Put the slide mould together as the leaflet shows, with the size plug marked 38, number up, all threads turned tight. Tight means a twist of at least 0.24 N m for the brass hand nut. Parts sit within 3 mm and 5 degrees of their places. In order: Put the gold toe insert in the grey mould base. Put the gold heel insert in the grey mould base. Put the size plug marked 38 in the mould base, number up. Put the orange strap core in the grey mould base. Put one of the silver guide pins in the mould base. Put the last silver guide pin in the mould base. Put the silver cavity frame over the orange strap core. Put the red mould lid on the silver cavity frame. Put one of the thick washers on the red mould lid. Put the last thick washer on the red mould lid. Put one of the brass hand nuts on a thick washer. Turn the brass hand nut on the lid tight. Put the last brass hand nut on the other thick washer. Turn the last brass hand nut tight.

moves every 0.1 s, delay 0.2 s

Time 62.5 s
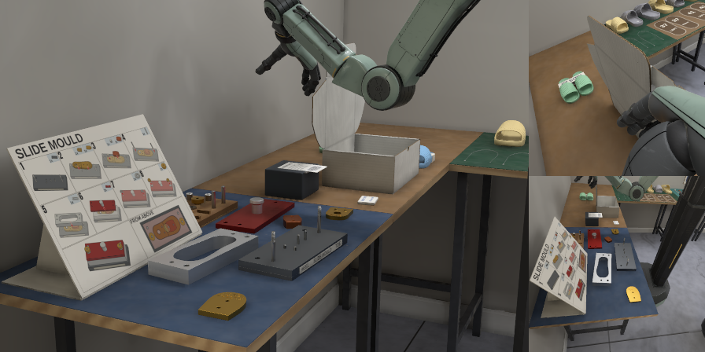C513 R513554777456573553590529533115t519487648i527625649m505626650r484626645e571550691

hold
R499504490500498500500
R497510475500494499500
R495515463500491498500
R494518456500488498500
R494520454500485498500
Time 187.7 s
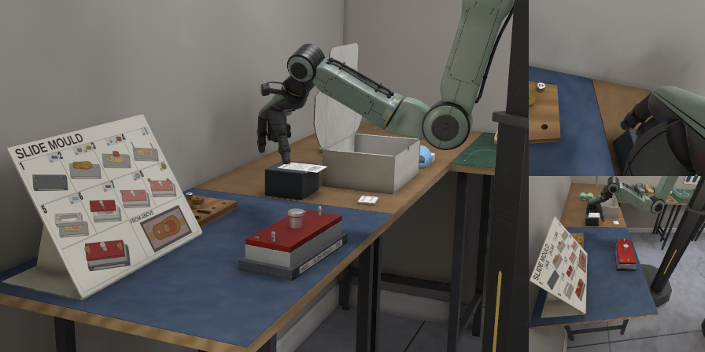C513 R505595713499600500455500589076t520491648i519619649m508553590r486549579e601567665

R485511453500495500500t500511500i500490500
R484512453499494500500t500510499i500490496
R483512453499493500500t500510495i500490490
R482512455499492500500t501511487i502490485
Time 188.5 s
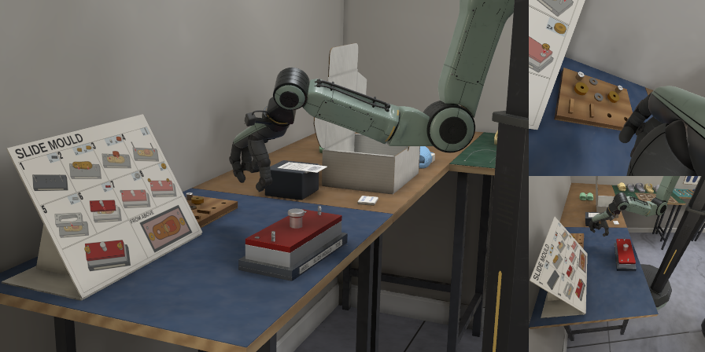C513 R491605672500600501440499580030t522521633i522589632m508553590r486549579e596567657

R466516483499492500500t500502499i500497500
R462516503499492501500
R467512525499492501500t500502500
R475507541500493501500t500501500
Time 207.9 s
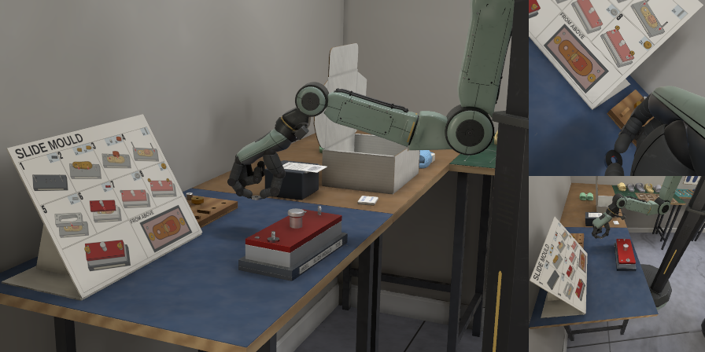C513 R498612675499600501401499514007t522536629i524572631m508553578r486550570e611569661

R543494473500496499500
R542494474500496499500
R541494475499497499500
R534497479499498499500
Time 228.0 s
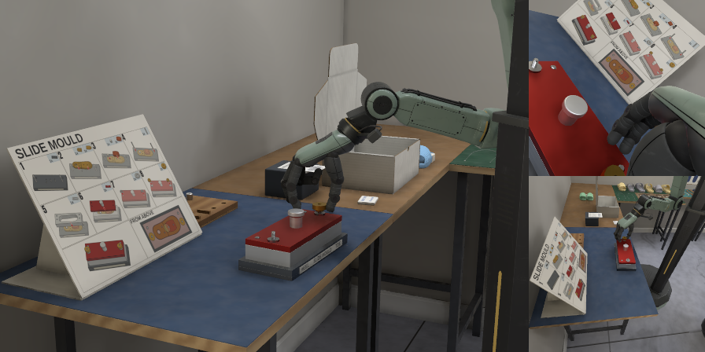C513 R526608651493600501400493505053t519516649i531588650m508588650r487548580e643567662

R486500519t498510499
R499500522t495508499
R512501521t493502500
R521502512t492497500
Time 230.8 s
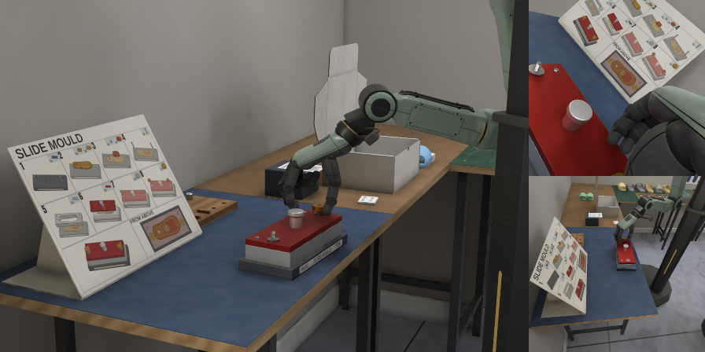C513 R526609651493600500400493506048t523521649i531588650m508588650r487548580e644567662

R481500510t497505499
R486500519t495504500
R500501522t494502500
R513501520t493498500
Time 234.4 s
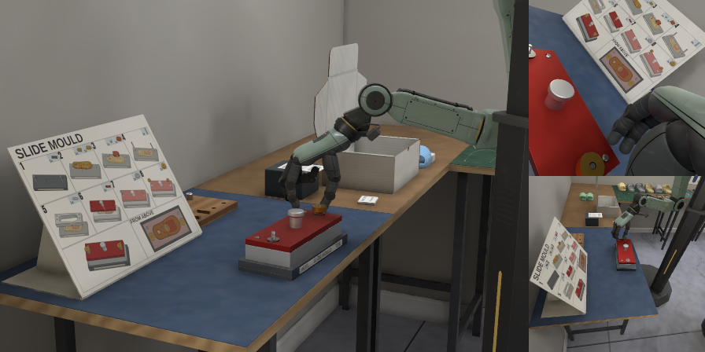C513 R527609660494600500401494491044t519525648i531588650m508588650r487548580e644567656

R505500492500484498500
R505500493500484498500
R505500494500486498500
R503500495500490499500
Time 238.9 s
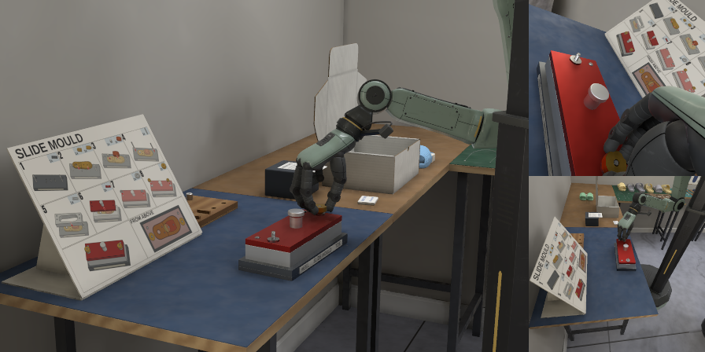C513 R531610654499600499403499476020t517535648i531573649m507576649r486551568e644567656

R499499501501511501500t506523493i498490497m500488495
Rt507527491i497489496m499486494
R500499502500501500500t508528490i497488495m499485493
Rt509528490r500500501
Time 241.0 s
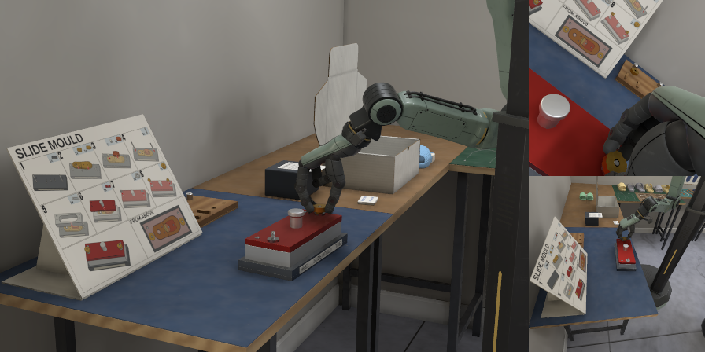C513 R531610654498600501415498552020t515535648i531572649m508577650r486552568e641567666

R501499503500520499500
R503500504501513499500t510530489i497486495m499481492
R505500504t493523492i498489497m500483494
Rt489513496i499491497
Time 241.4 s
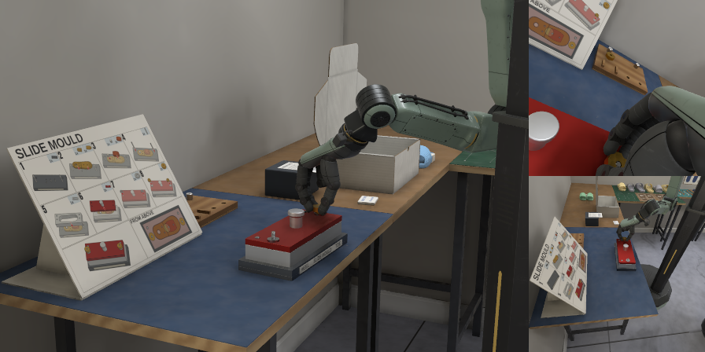C513 R530610654497600501432497573005t533548644i530568648m507575649r486552568e634568665

Ri499489496m500486494
R507501501t492508497m500485493
R503499501t491499501i499496498m500492496r500499502
R500497501t490481505i500509501m501505499r500499506
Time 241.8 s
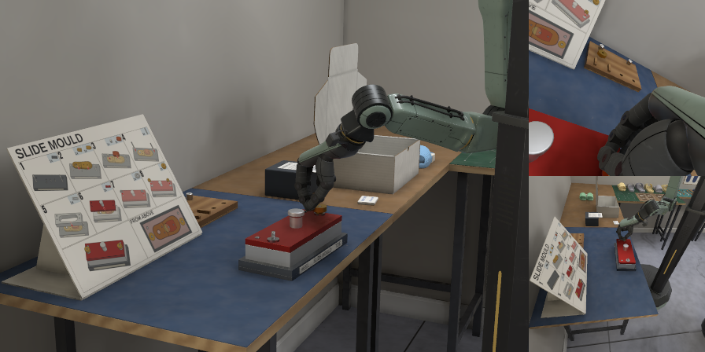C513 R529609654497600501433497574000t535556642i530568648m507572649r486552568e634568665

R500494500t489471506i501518501m501513500r500497511
R502492500t488470506i501518502m501516502r500497508
R503493500t487474503m500511501r500499506
R501493500500499499500t493489501
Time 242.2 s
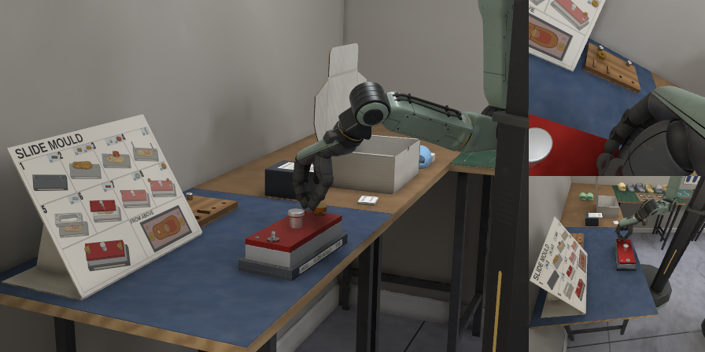C513 R529607654498600502434497575025t527536647i531580649m508580649r487549576e632569664

R501496500500492499500t498499500
R501498500500484499500t501504500i500501500
R502499501500482500500
R502500500500481501500t501502500
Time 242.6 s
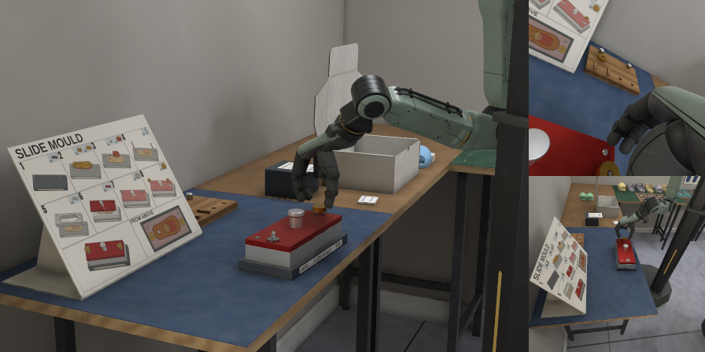C513 R529605654499600502430498571048t518520649i531587650m508588650r486549580e633569664

R502500500500481500500
R502500500499481500500
R502500500499481500500
R502500501500482501500
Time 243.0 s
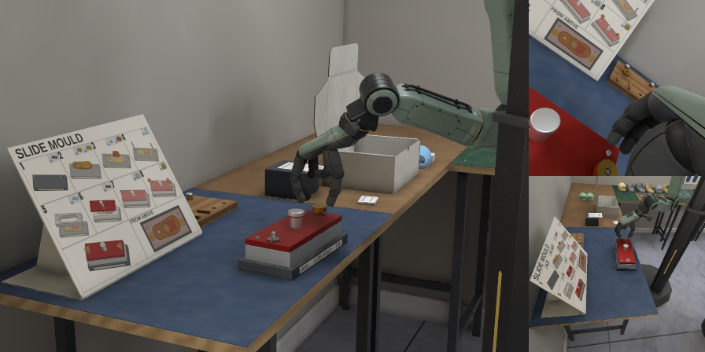C513 R530605654499600501410498545045t519524649i531588650m508588650r486549580e642567664

R502500501500482501500
R501500500500481500500
R501500500500481500500
R501501500499483500500
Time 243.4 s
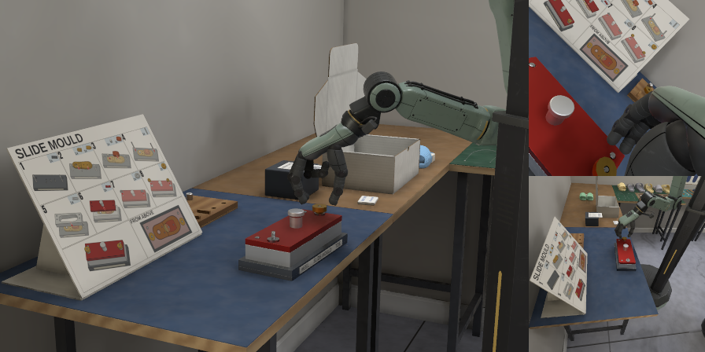C513 R531605654498600501401498517045t519524649i531588650m508588650r486549580e646566662

R501504500499490500500
R501507501
R501509500
R500509500500500500500
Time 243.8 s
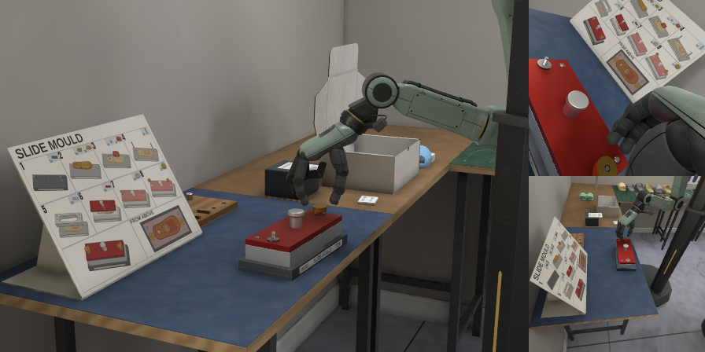C513 R531606654498600500400498497045t519524649i531588650m508588650r486549580e646566659

R500507500
R500505500
hold
hold
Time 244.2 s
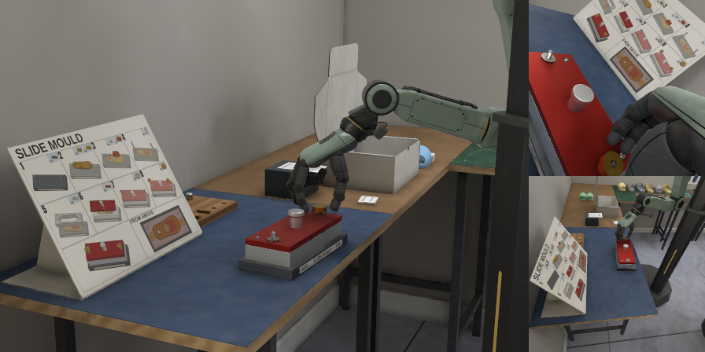C513 R531609654498600500400498497045t519524649i531588650m508588650r486549580e647566659

hold
Rt500504500i500496500m500497500
Rt500505500i500495500m500496500
Rt500505500i500495500m500496500
Rt500505500i500494500m500496500
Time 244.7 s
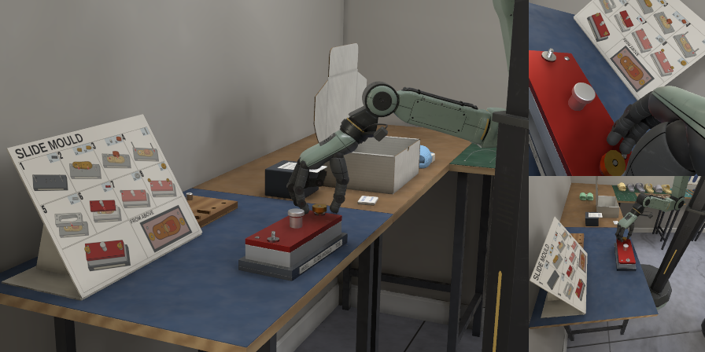C513 R531610654498600500400498497041t519526649i531586650m508586650r486549580e647566659

Rt500504500i500494500m500496500
Rt500505500i500494500m500496500
Rt500500499i500494500m500496500
Rt500499500i500494500m500496501
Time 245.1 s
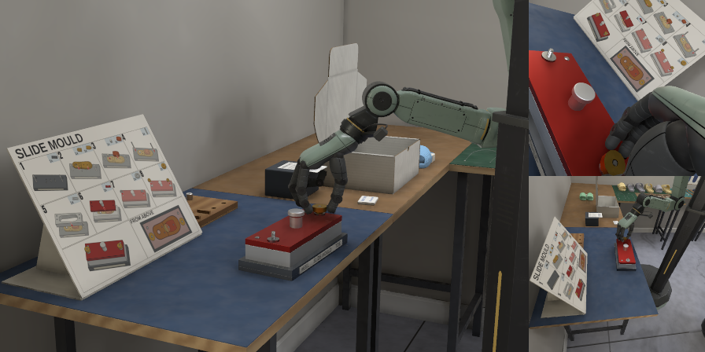C513 R531610654498600500400498497029t520531649i531578650m508581650r486549580e647566659

Ri500499500m500496501
Rm500495500
Rm500494499
Rt500507499i499495499m500496499
Rt501519495i498489497m500491496r500500497
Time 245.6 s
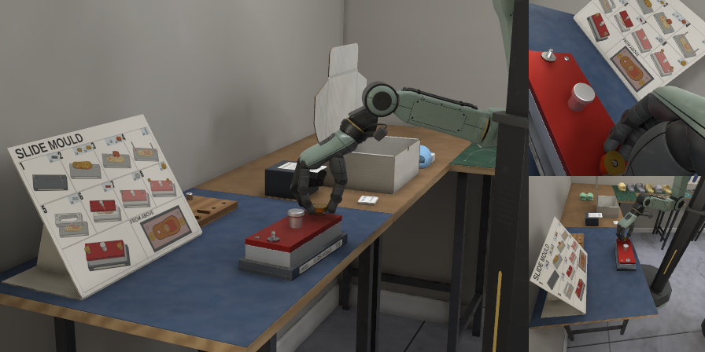C513 R531610654498600500400498497025t520531649i531575650m508575651r486549580e647566659

Rt503530490i497484495m499486493r500500496
Rt502525493i498487496m499488495
Rt501522494i498488496m499489495r500500497
Rt501521494r500500497
Rt501523493r500500497
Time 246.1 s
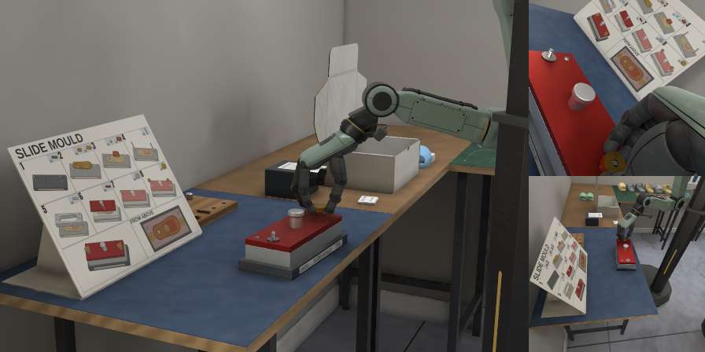C513 R531610654498600500400498497021t520533649i531573650m508574650r487549576e647566659

Rt502526491i498486495m500487494r500501497
Rt502529490i498485494m500486493r500501497
Rt501522493i498488496m500489495r500501497
Rt501524493i497487496m499488495r500501497
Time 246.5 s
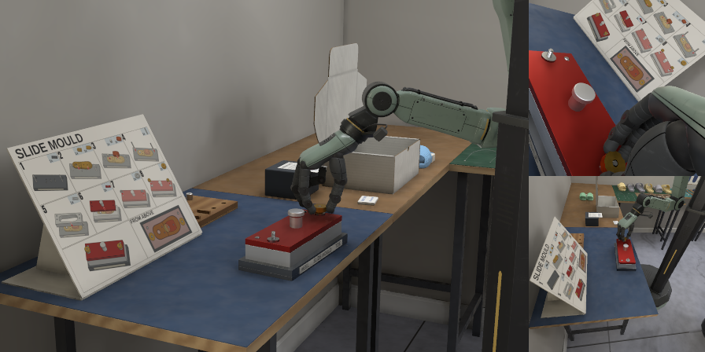C513 R531610654498600500400498497021t520533648i531573650m508574650r486550572e647566659

Rt501527491i497486495m499486494r500501497
Rt502530489i497484494m499485493r500501498
Rt501527491i498485495m499486494
Rt501529490r500501499
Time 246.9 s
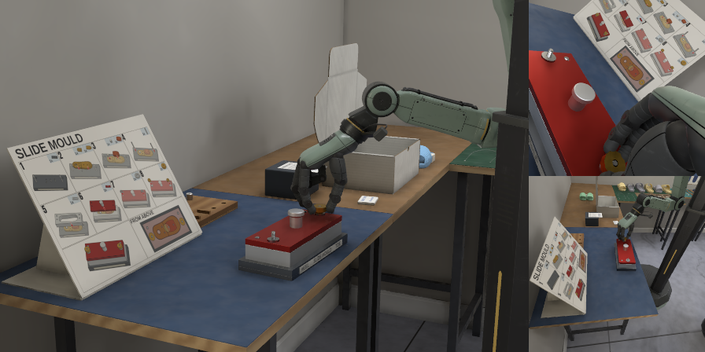C513 R531610654498600500400498497021t520534648i531573650m508574650r486551567e647566659

Rt501530490i497484494m499485493
hold
R500500500500504500500
R500500501500511500500
R500500501500516500500
R501500501501518500500
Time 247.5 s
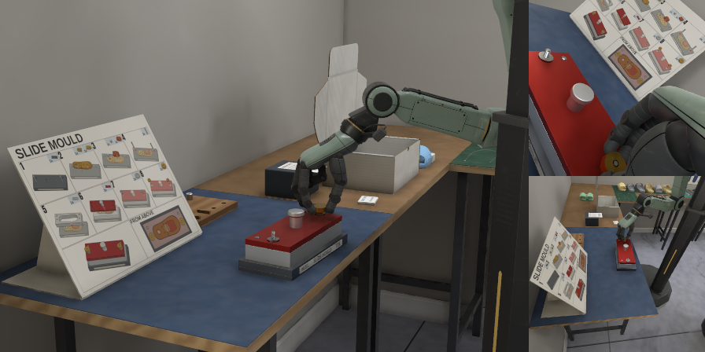C513 R531610654498600500400498505021t519534648i531572650m508575650r486552567e647566660

R501500502501519500500
R501500502500519500500
R501500503500514499500t508529490i498487495m499482492
R501500503501507499500
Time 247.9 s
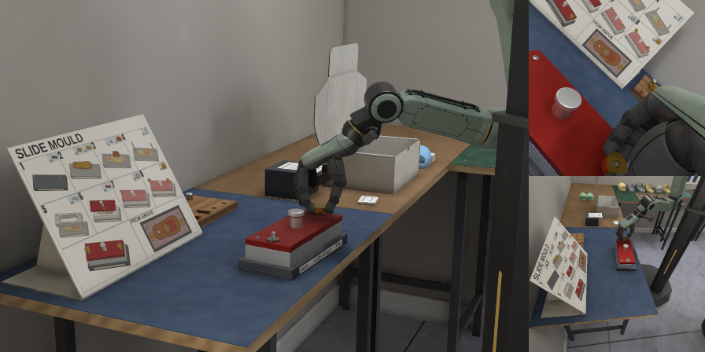C513 R531610654498600500405498532020t514534648i531570649m508577650r486552567e646566664

hold
R501499503500501500500t511529490i497489496
hold
hold
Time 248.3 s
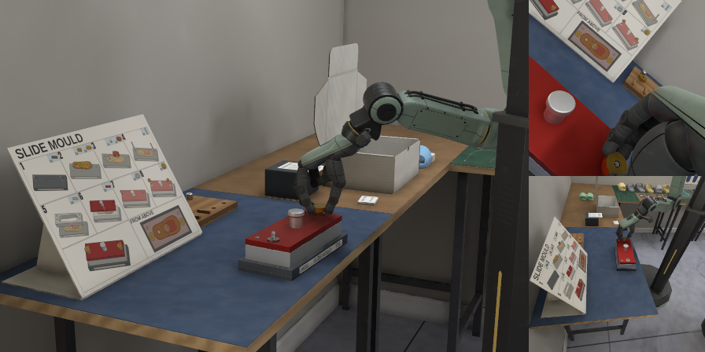C513 R531610654498600501407498537020t514534648i531570649m509577650r486552567e645566665

Rt505515496i499494498m499490496
Rt499500500i500499500m500499500
Rt499500500i500501500m500501500
R501500502t499500500
Rt499500499i500500499m500501499
Ri500500499
Rt500496500i500504500m500505500r500500501
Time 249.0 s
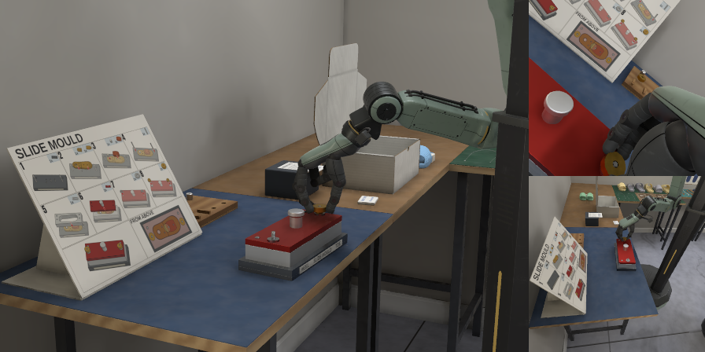C513 R531610654498600501407498537025t514532648i532573650m509578650r486552567e645566665

Rt503492500i500512500m500507500r500498506
Rt504491501i500517500m500509500
R501500500t504496501i498512500m499505500r500499506
Ri499504500r500499506
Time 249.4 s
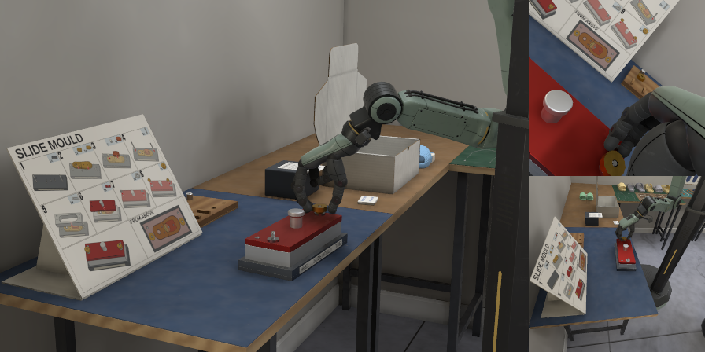C513 R531610655498600501407498538041t517525648i532584649m509585650r486550572e645566665

Rr500499506
Rt501501500r500499504
hold
hold
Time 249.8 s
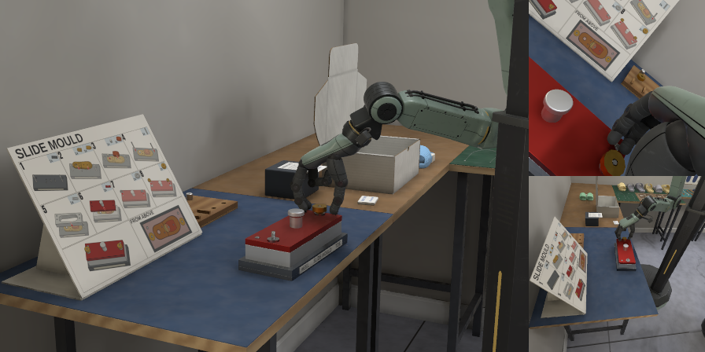C513 R531610655498600501407498538045t519524649i531588649m508588650r487549579e645566665

Rr500500501
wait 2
R499494501
R496483502500499502500
R487478506500497506500
R473481514501494511500
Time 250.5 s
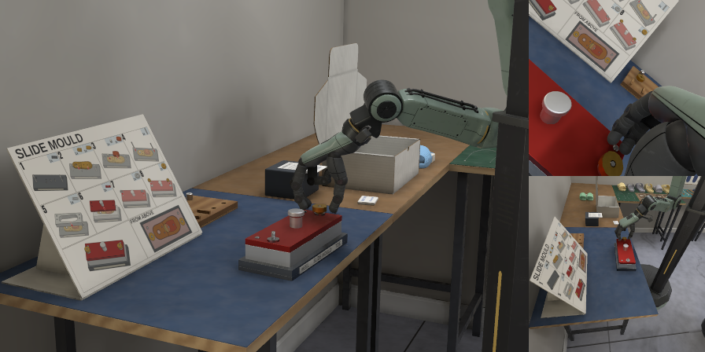C513 R531608655498600501407498537045t519524649i531588649m508588650r487549580e645566665

R465487518502491514500
R465492518502490515500
R467495518503490516500
R468496518505490516500
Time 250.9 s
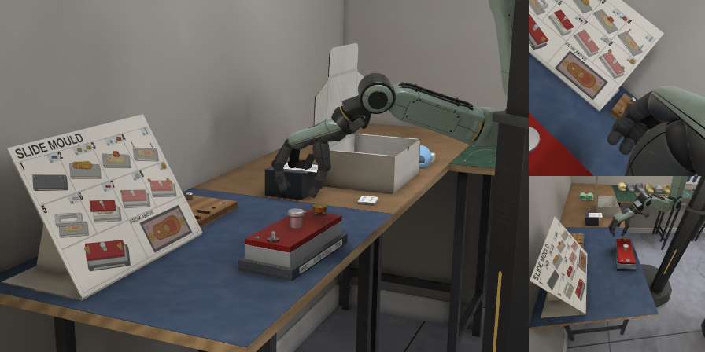C513 R516600661479598501405479525045t519524649i531588649m508588650r486549580e642567660

R466497518506490514500
R462498519507489511500
R458500521508488507500
R454500523508486503500
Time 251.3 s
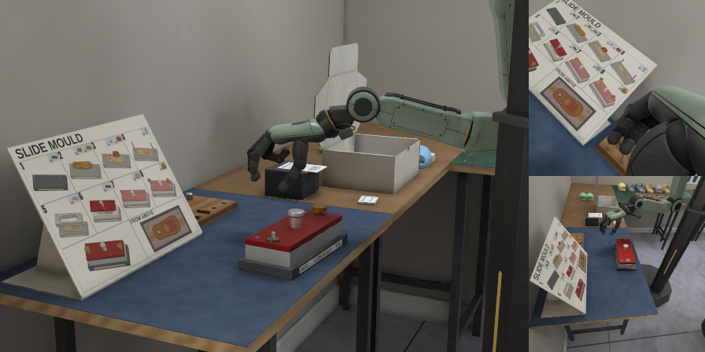C513 R500598669460591504409460507044t519524649i531588649m508588650r486549580e635568657

R453500524508486499500
R454501523507486496500
R457503521505487493500
R461504518503489489500
